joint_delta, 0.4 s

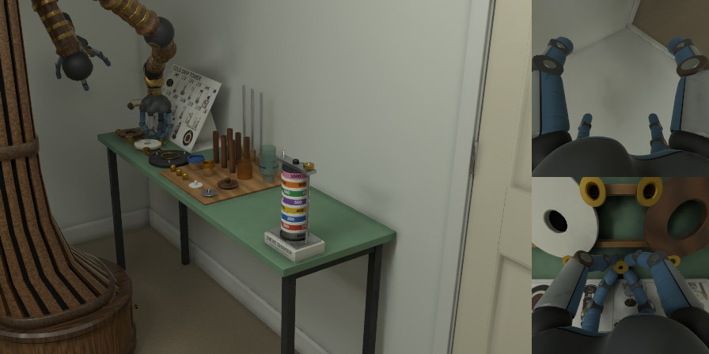R joints -9 55 -103 57 64 -62 31, 553 193 20, 0 0 -100, 70 71 0, 24, tips 0 -22 179, 23 0 179, 0 22 179, -21 0 178. L joints -64 31 132 132 -5 -79 -10, 395 583 245, 39 42 -82, -23 -82 -53, 195, tips 0 110 179, 110 0 179, 0 -110 179, -110 0 179. Torso joints 533. Base. Camera -583 -2370 951, 51 78 -37, 84 -55 0

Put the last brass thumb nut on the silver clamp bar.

R517509499536494481515485t500508497i489500495m500488495r509500496 B500500500
